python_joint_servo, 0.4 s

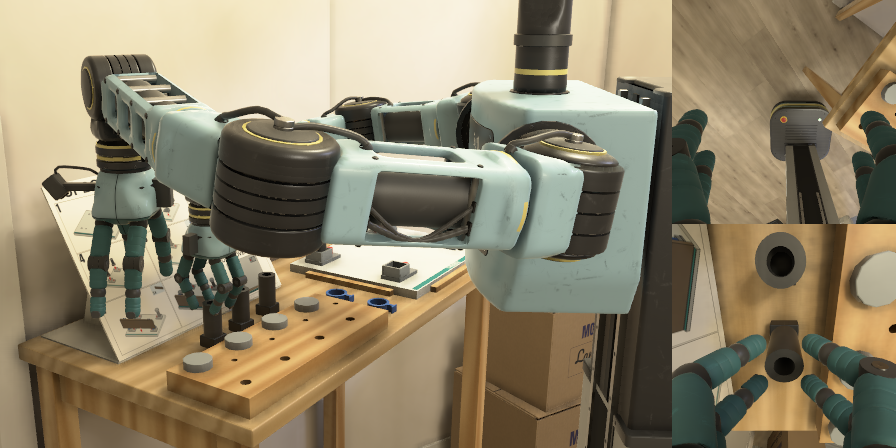R joints 79 50 -88 92 -97 84 72, 510 -243 47, 0 0 -100, -87 49 0, 26, tips 19 -21 131, 19 21 131, -19 22 131, -19 -21 131. L joints 98 31 -85 86 -84 99 -35, 514 123 208, 0 0 -100, 0 -100 0, 112, tips 19 66 131, 19 -66 131, -19 -66 131, -19 66 131. Torso joints 735. Base. Camera 238 944 512, 6 -96 -27, -100 -6 0
right.servo_j([1.386, 0.866, -1.543, 1.608, -1.698, 1.461, 1.258])
right.gripper.move(0.026)
right.move_thumb(0.019, -0.021, 0.131)
right.move_index(0.019, 0.021, 0.131)
right.move_middle(-0.019, 0.022, 0.131)
right.move_ring(-0.019, -0.021, 0.131)
left.servo_j([1.704, 0.543, -1.482, 1.496, -1.469, 1.736, -0.604])
left.gripper.move(0.112)
left.move_thumb(0.019, 0.066, 0.131)
left.move_index(0.019, -0.066, 0.131)
left.move_middle(-0.019, -0.066, 0.131)
left.move_ring(-0.019, 0.066, 0.131)
torso.move(0.735)
base.move(0.000, 0.000, 0.000)

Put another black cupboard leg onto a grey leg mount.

right.servo_j([1.367, 0.864, -1.550, 1.602, -1.711, 1.437, 1.254])
right.gripper.move(0.023)
right.move_thumb(0.019, -0.020, 0.132)
right.move_index(0.019, 0.019, 0.131)
right.move_middle(-0.019, 0.019, 0.131)
right.move_ring(-0.019, -0.019, 0.131)
